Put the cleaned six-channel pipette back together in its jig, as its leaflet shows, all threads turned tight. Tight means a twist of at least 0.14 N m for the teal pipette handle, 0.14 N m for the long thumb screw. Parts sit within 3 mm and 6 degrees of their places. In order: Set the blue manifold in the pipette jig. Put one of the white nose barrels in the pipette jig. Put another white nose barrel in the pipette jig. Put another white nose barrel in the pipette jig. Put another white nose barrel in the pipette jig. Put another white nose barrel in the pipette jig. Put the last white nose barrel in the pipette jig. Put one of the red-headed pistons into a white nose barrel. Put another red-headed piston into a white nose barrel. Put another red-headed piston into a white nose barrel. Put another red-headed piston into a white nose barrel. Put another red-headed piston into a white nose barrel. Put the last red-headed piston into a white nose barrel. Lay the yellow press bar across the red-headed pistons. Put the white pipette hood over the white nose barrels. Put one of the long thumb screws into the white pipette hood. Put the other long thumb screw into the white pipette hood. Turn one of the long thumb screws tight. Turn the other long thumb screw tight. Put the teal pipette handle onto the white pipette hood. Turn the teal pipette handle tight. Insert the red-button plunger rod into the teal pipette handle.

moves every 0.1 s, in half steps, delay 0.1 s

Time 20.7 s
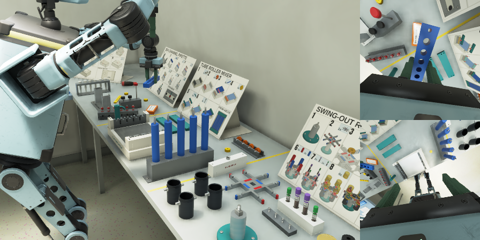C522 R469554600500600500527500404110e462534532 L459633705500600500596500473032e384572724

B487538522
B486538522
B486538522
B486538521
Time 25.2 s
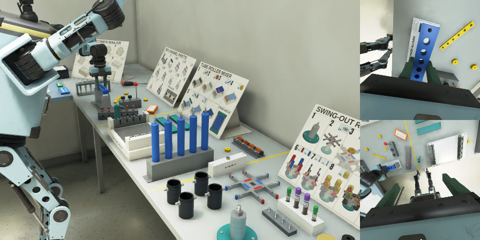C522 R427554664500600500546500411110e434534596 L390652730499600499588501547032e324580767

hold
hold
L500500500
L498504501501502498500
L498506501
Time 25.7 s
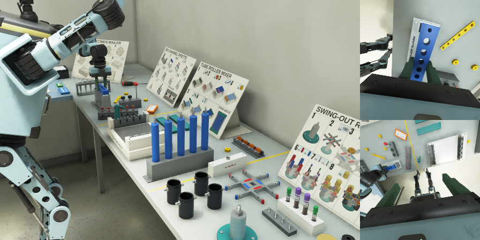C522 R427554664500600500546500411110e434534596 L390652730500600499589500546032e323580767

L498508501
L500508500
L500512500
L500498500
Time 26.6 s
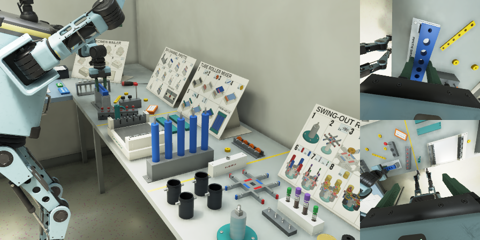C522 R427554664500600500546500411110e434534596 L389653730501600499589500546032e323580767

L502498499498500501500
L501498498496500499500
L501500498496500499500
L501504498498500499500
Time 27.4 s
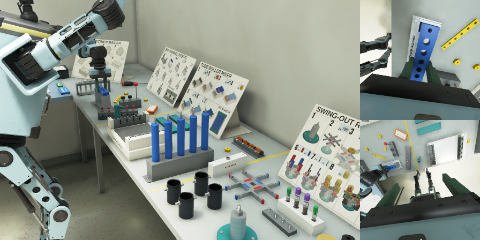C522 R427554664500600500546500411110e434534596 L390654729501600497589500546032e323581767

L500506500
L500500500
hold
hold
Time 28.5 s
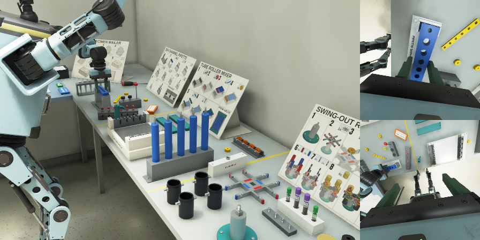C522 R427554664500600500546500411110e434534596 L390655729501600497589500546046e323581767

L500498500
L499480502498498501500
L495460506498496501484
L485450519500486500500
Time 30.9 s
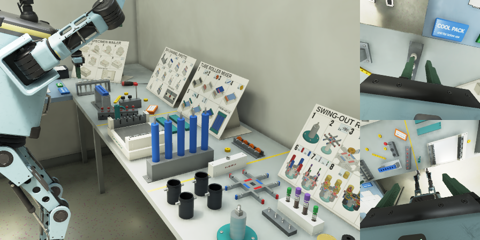C522 R427554664500600500546500411110e434534596 L342650790500600500458500591030e273577761

hold
L502502499
L507512488
L514524477501500502500
L513532480
L505532490
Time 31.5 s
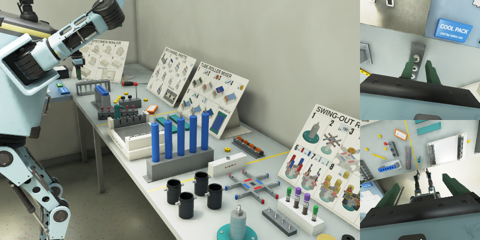C522 R427554664500600500546500411110e434534596 L344654787500600500458500591030e275577762

L501520496
L500506500
hold
hold
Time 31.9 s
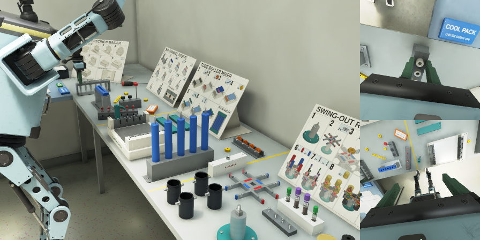C522 R427554664500600500546500411110e434534596 L344657786500600500458500591030e275578762

L500500500500500500470
hold
hold
hold
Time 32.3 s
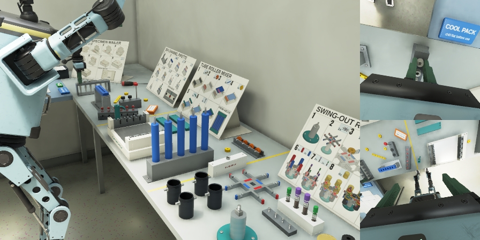C522 R427554664500600500546500411110e434534596 L344657786500600500458500591016e275578762

L500498500
L500484500
L500468500
L499462498
L499468498
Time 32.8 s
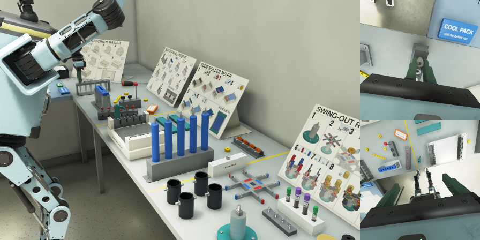C522 R427554664500600500546500411110e434534596 L344653786500600500458500591016e274577761

L500480500
hold
hold
hold
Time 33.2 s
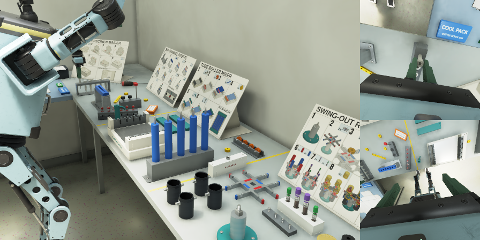C522 R427554664500600500546500411110e434534596 L344649786500600500458500591016e273577761

R502488493e493484492 L500478500
R507480481e491474476 L502454499
R515498460e499476448 L506430492500504500500
R524528441e510488420 L513422482498510501500
R535550419e511492395 L529436462500524500500
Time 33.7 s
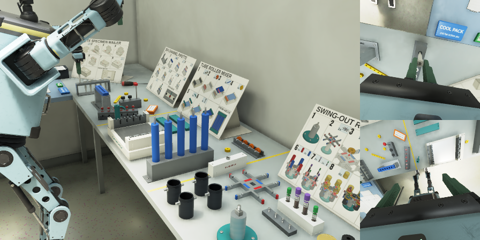C522 R429553658500600500546500411110e434529585 L345638785500600500460500592016e272575761

R540566403e516510383 L544462443500536500500
R541570396e520534384 L556478429500546500500
R541572396e519550392 L561486422498550501500
R541572396e510556393 L562492419498552501500
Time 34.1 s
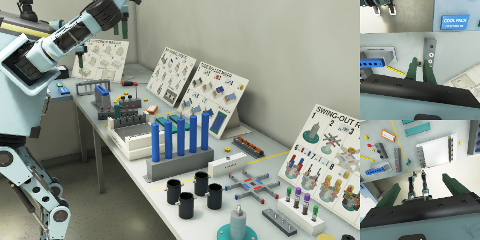C522 R437568637500600500546500411110e438536560 L355630772500600500488500599016e280576763

R541570396e501556396 L562490419500552500500
R541570396e491556398 L562488419499552498500
R541572396 L562490419499552498500
R541572396 L562492419500550500500e579496512
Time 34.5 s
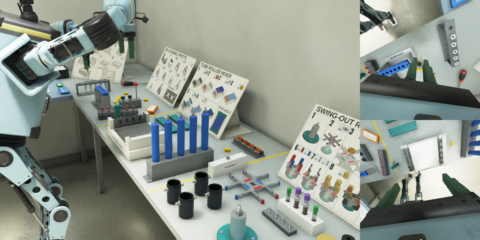C522 R446583614500600500546500411110e436549538 L368628755500600500527500596016e294576767

R539570397 L562492421500550500500e586494508
R537570406 L562490421498552501500e588496503
R530566418 L560492420498552501500e593498498
R518554449 L562490421500550500500e594496493
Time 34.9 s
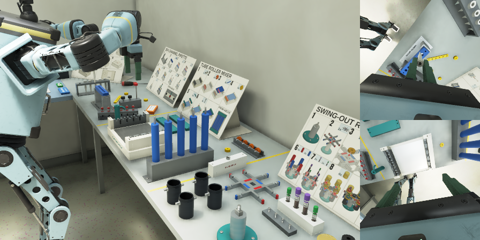C522 R454599593500600500546500411110e429560520 L382625737500600500562500578016e314575768

R508544479 L559492424500548500500e594498487
R505522494 L552494435499542498500e579498485
L539504449499534498500e560502485
L524518468500522500500e538508489
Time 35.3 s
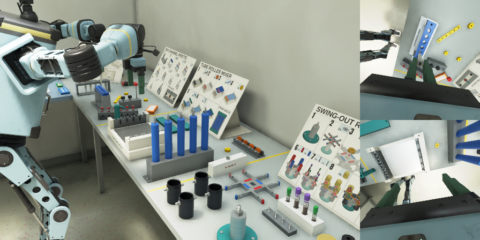C522 R456607588500600500546500411110e427564518 L394625721500600500585500553016e331575765

L510526485500510500500e517510495
L503522495
hold
hold
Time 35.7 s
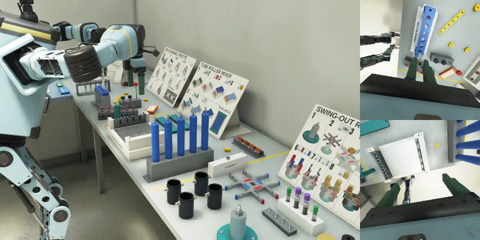C522 R456606588500600500546500411110e427564518 L396628718500600500589500546016e334576764

hold
L500522500
L502546499
L501560498
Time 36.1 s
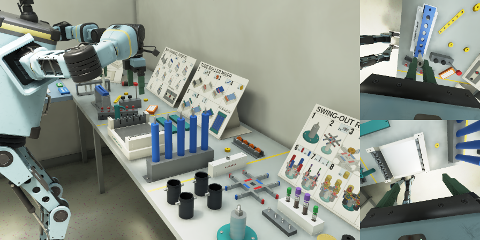C522 R456606588500600500546500411110e427564518 L396632718500600500588500547016e334579764

L500562500
L498562501
L500556500
L500544500
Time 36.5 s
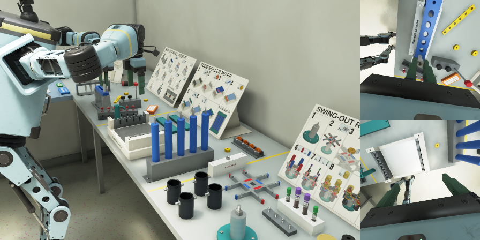C522 R456606588500600500546500411110e427564518 L396645718500600500588500547016e334585764

L500528500
L500514500
hold
hold
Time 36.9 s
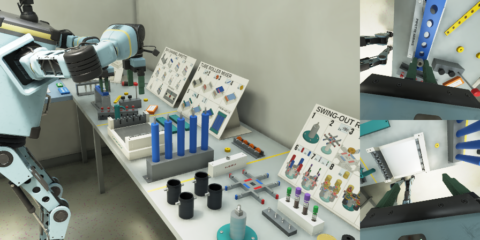C522 R456606588500600500546500411110e427564518 L396649718500600500588500547016e334587763

hold
L500500500
hold
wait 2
L501500502500500500514
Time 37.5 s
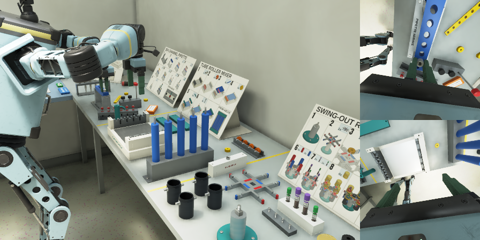C522 R456606588500600500546500411110e427564518 L396649718500600500588500547016e334587763

hold
L500500500
hold
hold
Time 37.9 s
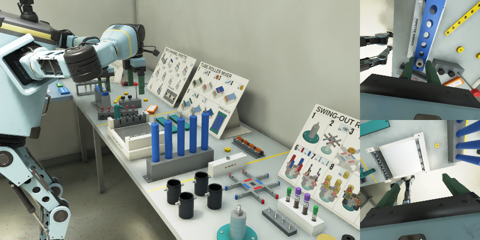C522 R456606588500600500546500411110e427564518 L396649718500600500588500547030e334587763

L499484502500498500500
L495464506500496500500
L486456523500486500500
L471464542500474500500
L458480564500462500500
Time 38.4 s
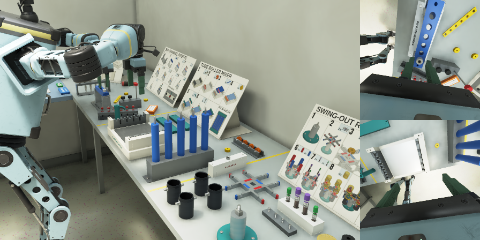C522 R456606588500600500546500411110e427564518 L394642721500600500584500554030e328583765

L450498579500452500500
L446508587500448500500
L444508587500446500500
L444508587500446500500e417486501
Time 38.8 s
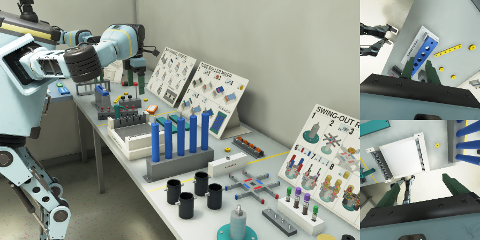C522 R456606588500600500546500411110e427564518 L383642739500600500560500580030e309582768

L444508587500448500500
L445508589500448500500
L444508587501446502500
L446506587500446500500
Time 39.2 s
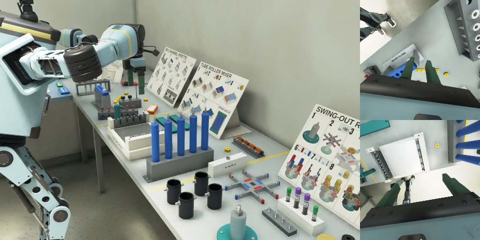C522 R456606588500600500546500411110e427564518 L371644758500600500523500597030e293580767

L446508587500448500500
L444508587500448500500
L446508585502448499500
L452510577502454501500
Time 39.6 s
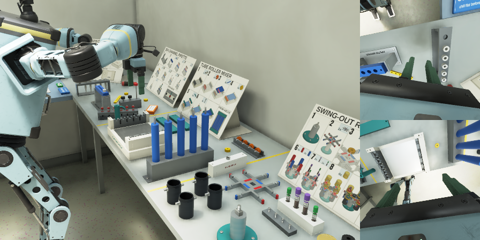C522 R456606588500600500546500411110e427564518 L359645777501600499483501598030e282578764

L460512564501460502500
L473522541500474500500
L487530520500488500500
L496522507
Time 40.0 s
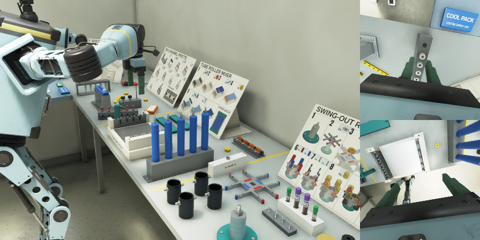C522 R456606588500600500546500411110e427564518 L352649789500600499458501591030e281579764

L499510502
L500502500502500499500
hold
hold
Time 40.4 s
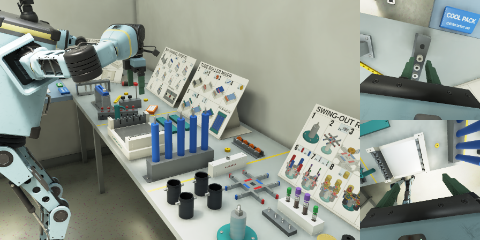C522 R456606588500600500546500411110e427563518 L351651790500600500458500591030e281579764

L501514498
L501528498
L501532498
L500526500
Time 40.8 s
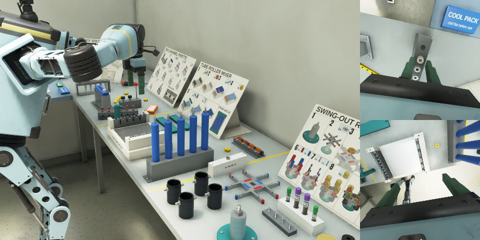C522 R456606588500600500546500411110e427563518 L352655790500600500458500591030e282580764

L500514500
L500504500
hold
L500500500500500500470
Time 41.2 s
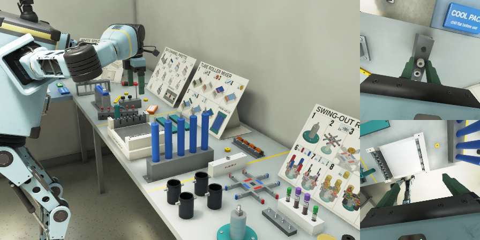C522 R456606588500600500546500411110e427563518 L352658789500600500458500591030e282580764

hold
hold
hold
L500496500
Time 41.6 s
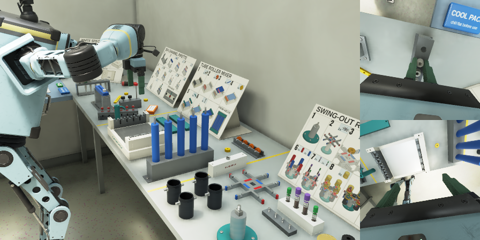C522 R456606588500600500546500411110e427563518 L352658789500600500458500591016e282580764

L498482501
L498466499
L499462498
L500470500
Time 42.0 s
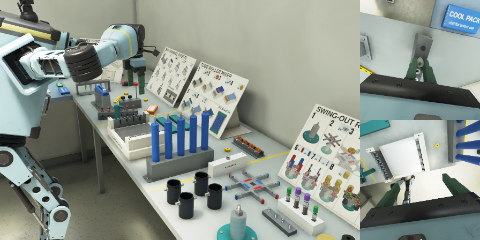C522 R456606588500600500546500411110e427563518 L351653789500600500458500591016e280579764

L500482500
hold
L500500500
hold
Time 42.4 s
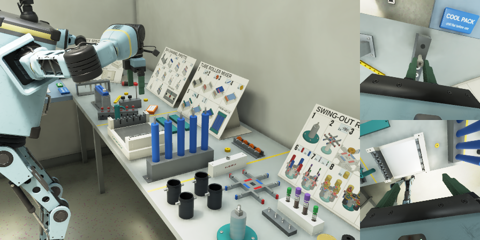C522 R456606588500600500546500411110e427564518 L351650789500600500458500591016e280578764

L500498500
L500478500
L500456500
L503438497500502500500
L505430490498508501500
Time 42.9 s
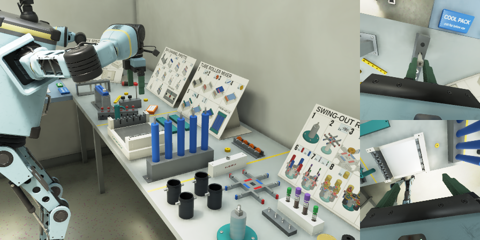C522 R456606588500600500546500411110e427563518 L352641789500600500458500591016e279577763

L519434474498520501500
L532448453500532500500
L544466435500542500500
L550482423500550500500e532498511
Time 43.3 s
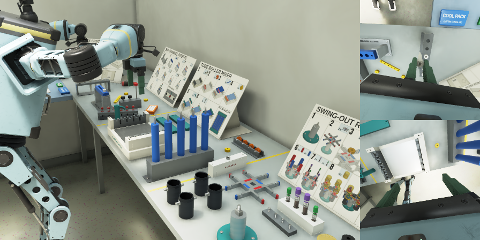C522 R456606588500600500546500411110e427563518 L358630780500600500479500598016e282577764

L553488418500554500500e541496513
L553488418498554501500
L553490418498554501500
L553488418500554500500
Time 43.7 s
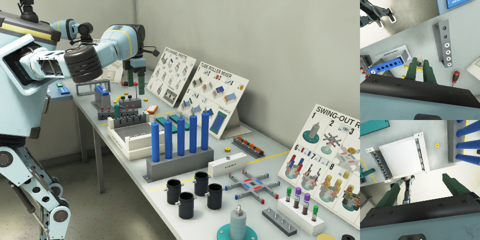C522 R456606588500600500546500411110e427564518 L369627762500600500520500598016e292576767

L553488418500554500500
R500502500 L553488418498554501500
L553488418498554501500
L554490420499552498500
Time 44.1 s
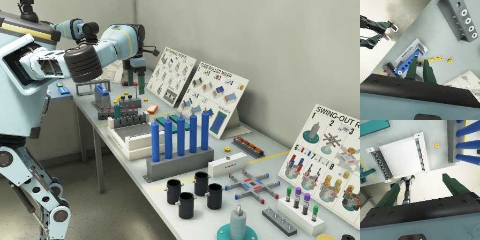C522 R456606588500600500546500411110e427564518 L380624743499600500558500581016e308577768

L552490420499552498500e578494496
L550490421500552500500
L543500433500544500500
L532512451498532501500
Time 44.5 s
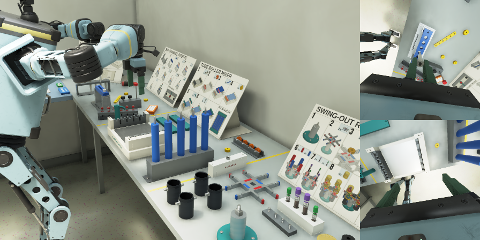C522 R456606588500600500546500411110e427564518 L391623727500600500584500554016e325576767

L519526472498518501500
L507532488499508498500
L501522498
L500506500500500500500
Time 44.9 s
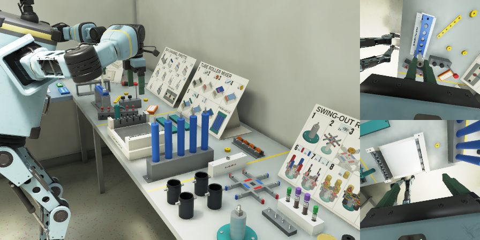C522 R456606588500600500546500411110e428564518 L393628723500600500589500546016e329579766

hold
hold
L500522500
L500544500
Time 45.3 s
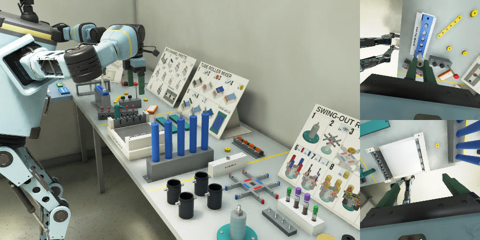C522 R456606588500600500546500411110e427564518 L393630723500600500589500546016e329580766

L500558500
L502562499
L500564500e499520496
L500556500
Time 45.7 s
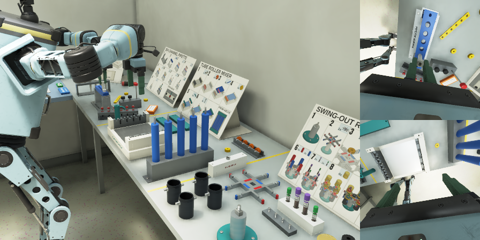C522 R456606588500600500546500411110e427564518 L394643723500600500589501546016e329585765

L500542500
L498530501
L500512500
hold
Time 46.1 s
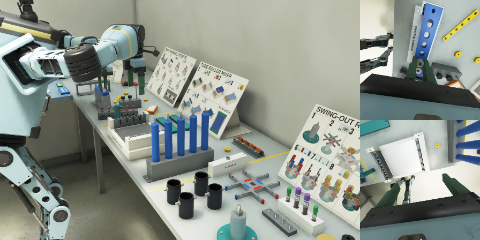C522 R456606588500600500546500411110e427563518 L394650723500600499589500546016e329588765

hold
hold
L500500500500500500514
hold
hold
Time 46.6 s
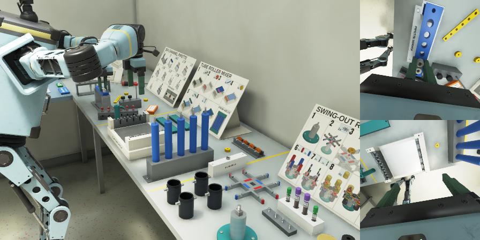C522 R456606588500600500546500411110e427563518 L394650723500600500589500546031e329588765

hold
L499490502
L497470505500496500500
L490460517500488500500
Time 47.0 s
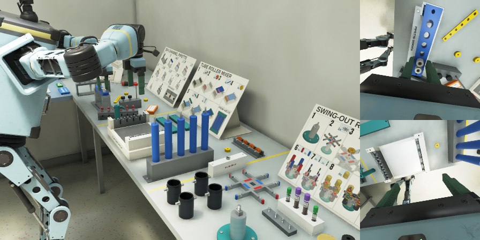C522 R456606588500600500546500411110e427563518 L393647723500600499588500547030e328587765

L482468539500476500500
L471482558500464500500
L461496574500454500500
L456504584500448500500
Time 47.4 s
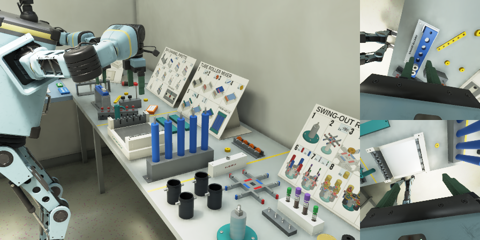C522 R456606588500600500546500411110e427563518 L387642735500600500573500568030e317584767

L456506586500446500500
L456506586500446500500
L456506586501446502500
L456506586501448502500e445486497
